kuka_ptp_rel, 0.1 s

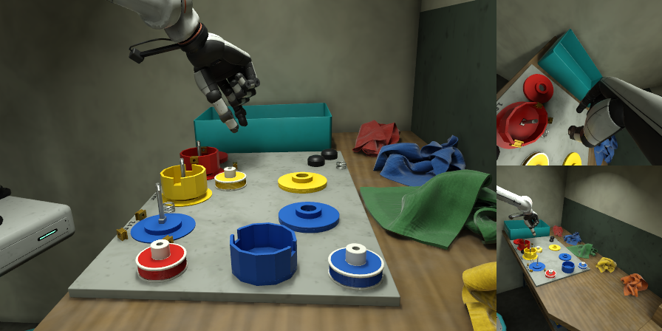R joints -31 5 107 28 45 -108, 521 382 926, 38 3 -93, -9 100 0, 21, tips 21 37 177, 21 97 178, 9 62 105, -14 57 93, -30 55 84. Torso joints 355. Base. Camera 898 -397 1095, -40 87 -30, 92 40 -5

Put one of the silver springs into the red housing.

PTP_REL {A1 0.26, A2 3.80, A3 -4.95, A4 -3.06, A5 0.78, A6 6.11}
GRIP(21.0)
